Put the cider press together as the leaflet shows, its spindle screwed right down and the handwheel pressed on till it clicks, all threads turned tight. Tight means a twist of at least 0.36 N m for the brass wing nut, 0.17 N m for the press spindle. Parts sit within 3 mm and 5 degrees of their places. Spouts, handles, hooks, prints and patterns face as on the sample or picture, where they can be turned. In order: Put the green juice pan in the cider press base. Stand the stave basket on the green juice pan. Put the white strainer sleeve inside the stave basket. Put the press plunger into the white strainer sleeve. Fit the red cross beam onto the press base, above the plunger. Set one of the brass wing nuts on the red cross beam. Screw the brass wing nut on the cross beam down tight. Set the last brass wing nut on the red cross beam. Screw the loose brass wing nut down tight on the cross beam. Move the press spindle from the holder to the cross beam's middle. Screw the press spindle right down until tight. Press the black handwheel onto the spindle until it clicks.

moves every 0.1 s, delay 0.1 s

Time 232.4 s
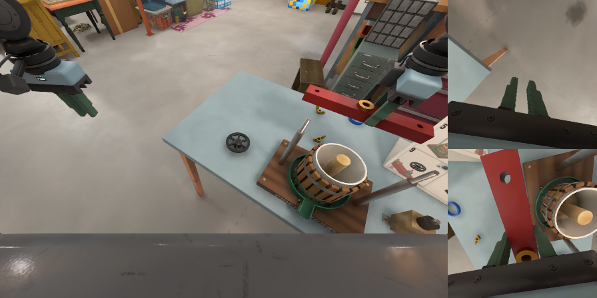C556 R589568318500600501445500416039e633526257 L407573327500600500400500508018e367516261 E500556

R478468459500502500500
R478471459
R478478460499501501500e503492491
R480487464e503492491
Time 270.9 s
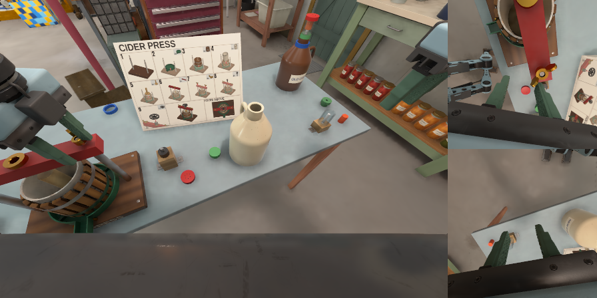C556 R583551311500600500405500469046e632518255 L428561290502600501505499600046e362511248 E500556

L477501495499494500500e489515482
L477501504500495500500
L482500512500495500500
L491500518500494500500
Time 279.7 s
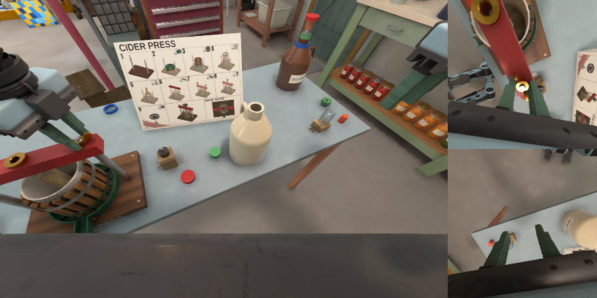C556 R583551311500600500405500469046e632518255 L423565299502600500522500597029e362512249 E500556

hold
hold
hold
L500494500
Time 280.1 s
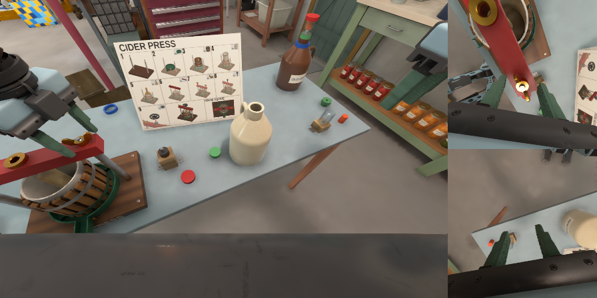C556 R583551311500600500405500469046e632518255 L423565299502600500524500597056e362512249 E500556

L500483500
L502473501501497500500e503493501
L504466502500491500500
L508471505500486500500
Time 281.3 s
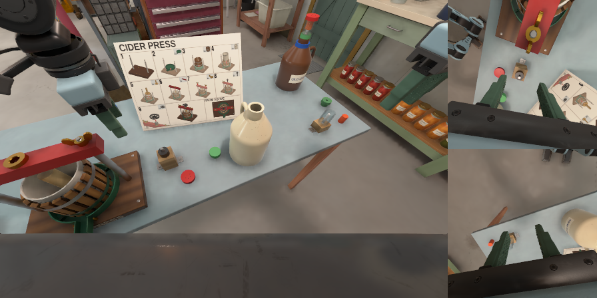C556 R583551311500600500405500470046e632518255 L441565310500600501445500584056e377501264 E500556

L521538513500465500500
L518539511500468499500e519512524
L514536509500474499500e510520520
L509531506501482500500e505523516
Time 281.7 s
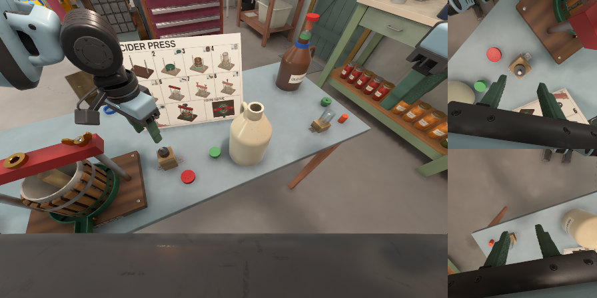C556 R583551311500600500405500469046e632518255 L449582315500600500412500548056e386502275 E500556

L504525503501491500500e501522511
L502517501500497500500e497518506
Le498508502
L500501500
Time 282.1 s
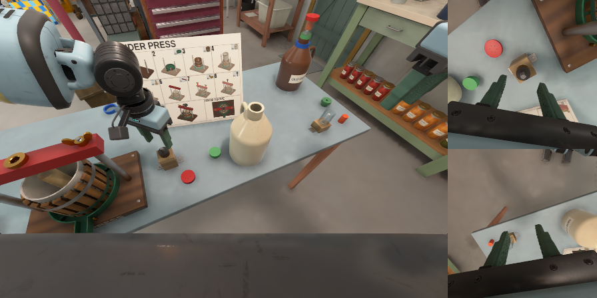C556 R583551311500600500405500469046e632518255 L451592316500600500407500536056e387512280 E500556

L500500500
hold
L499506500
L499516499
L499523499
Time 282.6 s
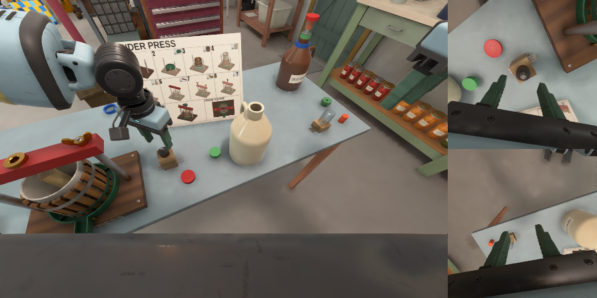C556 R583551311500600500405500470046e632518255 L451592316500600500407500536056e387512280 E500556

L499523499501500499500
L499520500
L500517500500500500500
L500511500
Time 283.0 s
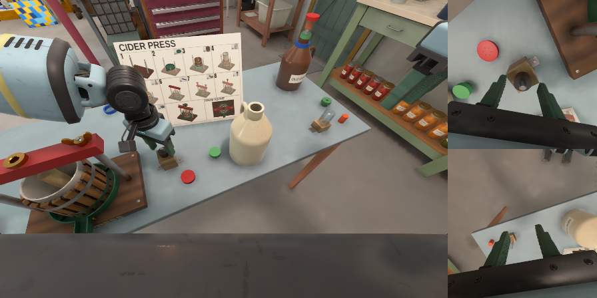C556 R583551311500600500405500470046e632518255 L450602316501600500407500536056e387516282 E500556

L500505500
hold
hold
L500499500500500500460
L500499500500500500460
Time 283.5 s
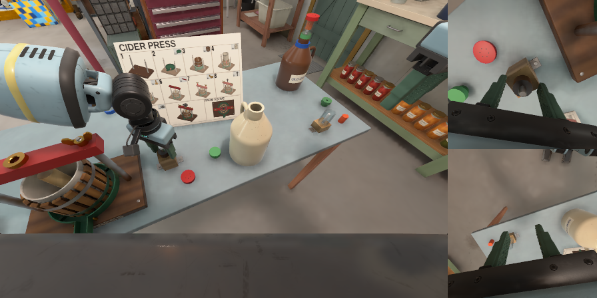C556 R583551311500600500405500470046e632518255 L451605316500600500407500536056e388518283 E500556

L500500500500500500460
L500500500500500500460
L500500500500500500469
hold
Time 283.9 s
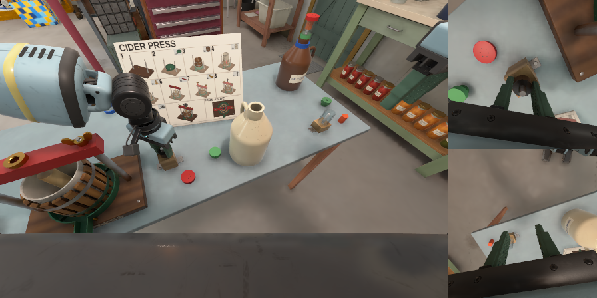C556 R583551311500600500405500470046e632518255 L450605316500600500407500536031e388517283 E500556

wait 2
L500489500
L500477500
L501469500
L500468500e496489493
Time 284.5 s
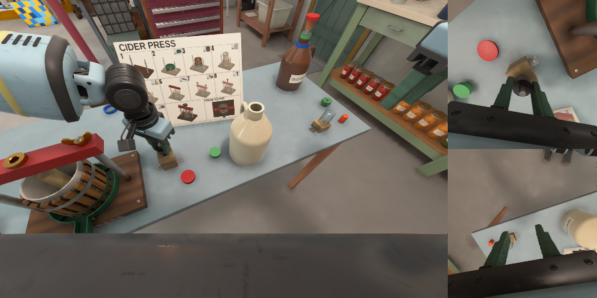C556 R583551311500600500405500470046e632518255 L451598316500600500407500536031e387515282 E500556

L500467500500499500500
L499467500500496500500
L496461501500487500500
L492454502500475500500
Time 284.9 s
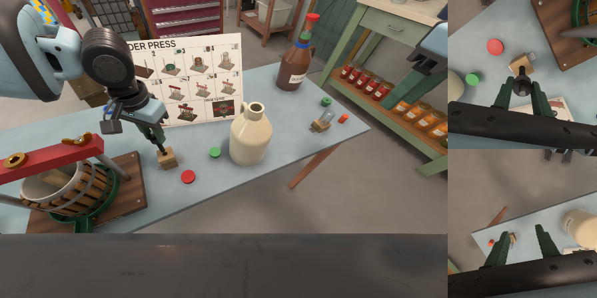C556 R583551311500600500405500470046e632518255 L450584316500600500405500532031e386509278 E500556

L490451504500467500500
L488453505500463500500e497481486
L488454505500462500500e497483486
L488454505500462500500e500481486
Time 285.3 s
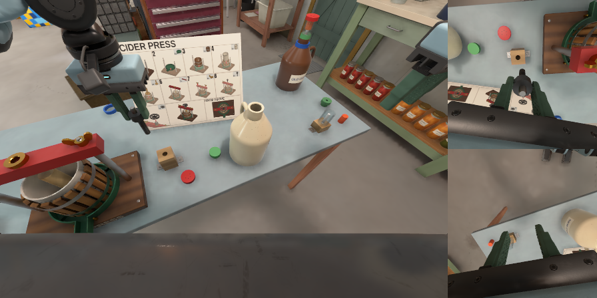C556 R583551311500600500405500470046e632518255 L445563318500600500402500482031e384500272 E500556

L488454504500463500500e503480487
L488455504500465501500e504481488
L490462504501474501500
L493472503501484500500
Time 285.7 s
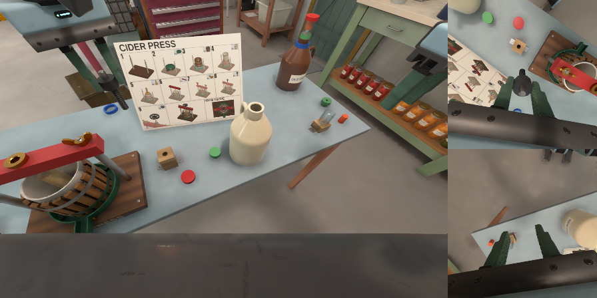C556 R583551311500600500405500470046e632518255 L440544320500600500425500434031e385492266 E500556

L496485502500492500500
hold
hold
hold
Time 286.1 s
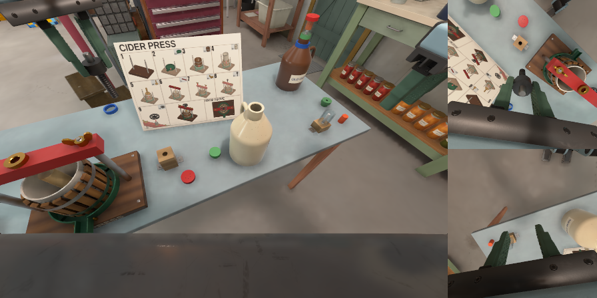C556 R583551311500600500405500470046e632518255 L439538321500600500432500426031e386489264 E500556

L500499500 B500500501
B500500509
B500499523
B500499539
B500499552
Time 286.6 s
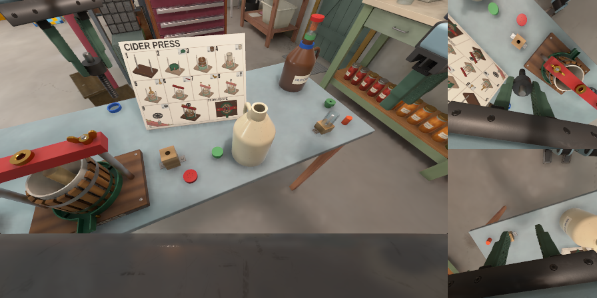C556 R583551311500600500405500469046e632518255 L439538321500600500432500427031e386489264 E500556

B500499562
B500498567
B499498568
B499498565
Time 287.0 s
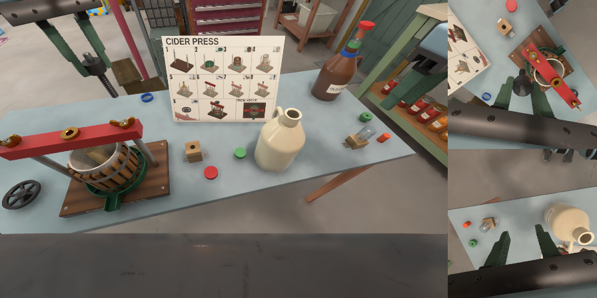C556 R583551311500600500405500469046e632518255 L439538321500600500432500427031e386489264 E500556

B500499557
B500499545
B500499530
B500500513
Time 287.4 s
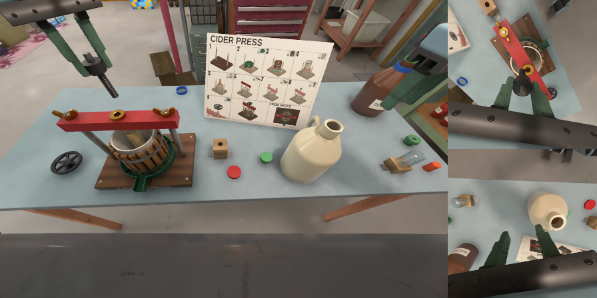C556 R583551311500600500405500470046e632518255 L439538321500600500432500427031e386489264 E500556

hold
hold
hold
hold
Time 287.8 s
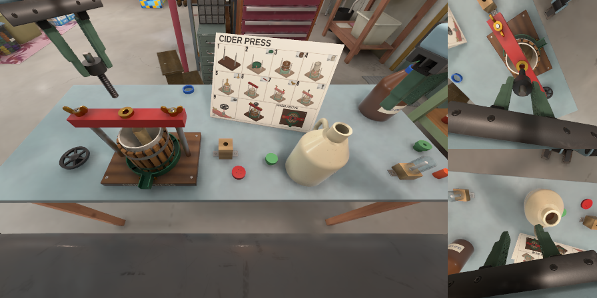C556 R583551311500600500405500470046e632518255 L439538321500600500432500427031e386489264 E500556

L500506500500493500500
L499513500499487499500
L499517500499490499500
L499517500500495499500
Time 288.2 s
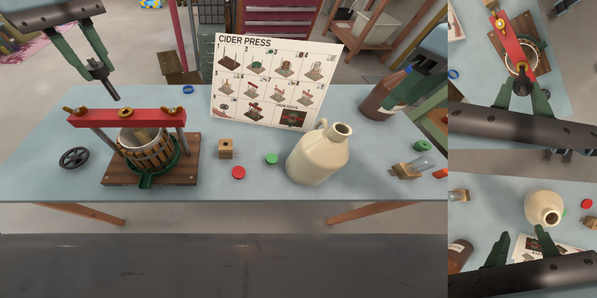C556 R583551311500600500405500469046e632518255 L439541321500600500440500420031e386489264 E500556

L499511500
L500503499500500500500
hold
hold
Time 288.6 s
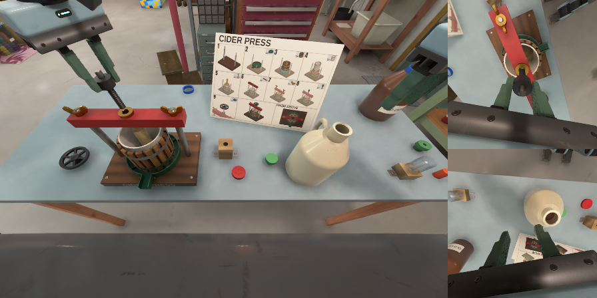C556 R583551311500600500405500470046e632518255 L438546321501600499443500418031e385491264 E500556

L499503501
L499506501
L499509501
L500509501
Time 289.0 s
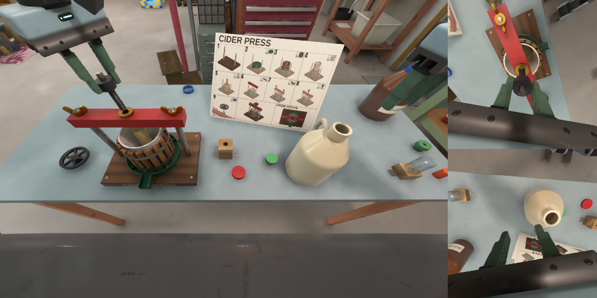C556 R583551311500600500405500470046e632518255 L438548321501600499443500418031e384491265 E500556

L500509500
L500509499
L500513500
L501516501
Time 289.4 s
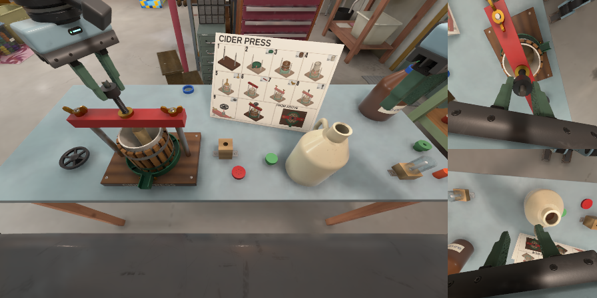C556 R583551311500600500405500470046e632518255 L438552321501600499443500418031e384492265 E500556

L500514500
L500510500
L500508500
L501506500500504501500
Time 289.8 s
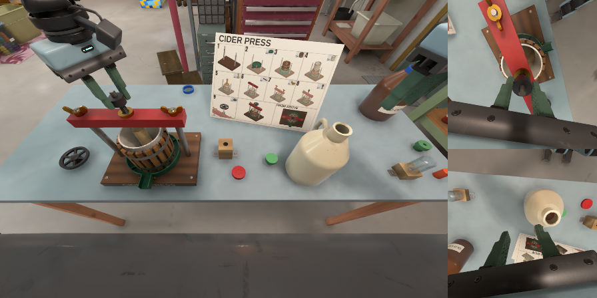C556 R583551311500600500405500470046e632518255 L438558321501600499443500418031e383494266 E500556

L501503500500523501500e497507503
L501500501500543500500
L501500500500553500500
L501500500500555500500
